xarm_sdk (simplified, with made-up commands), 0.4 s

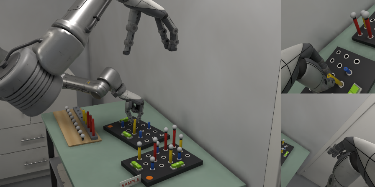R 538 -427 564, 0 0 -100, 100 0 0, 104, tips 9 -10 133, 25 112 135, 7 113 135, -11 113 131. L 727 119 90, 0 0 -100, -99 13 0, 0, tips 17 -38 134, 17 -61 135, 7 -48 68, -12 -47 60. Base. Camera 148 -1282 792, 37 86 -36, 92 -40 0
right.set_servo_cartesian([538.4, -427.1, 563.8, -179.9, -0.1, 90.0])
right.set_gripper_position(850)
right.move_thumb(8.8, -10.0, 133.1)
right.move_index(24.9, 112.2, 134.9)
right.move_middle(6.5, 112.7, 135.3)
right.move_ring(-11.4, 113.1, 131.3)
left.set_servo_cartesian([727.0, 119.1, 89.7, -179.9, 0.0, -97.3])
left.set_gripper_position(1)
left.move_thumb(16.6, -38.5, 134.1)
left.move_index(17.2, -61.3, 135.5)
left.move_middle(7.1, -48.2, 68.1)
left.move_ring(-11.5, -46.9, 60.0)
base.move(0.0, 0.0, 0.0)

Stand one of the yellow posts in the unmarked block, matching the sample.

right.set_servo_cartesian([538.6, -427.4, 563.7, -179.9, 0.0, 90.0])
left.set_servo_cartesian([726.8, 118.7, 84.9, -179.9, 0.0, -97.3])
left.move_thumb(17.4, -51.9, 129.6)
left.move_index(19.4, -48.2, 130.6)
left.move_middle(7.1, -48.2, 67.9)
left.move_ring(-11.0, -46.3, 60.1)
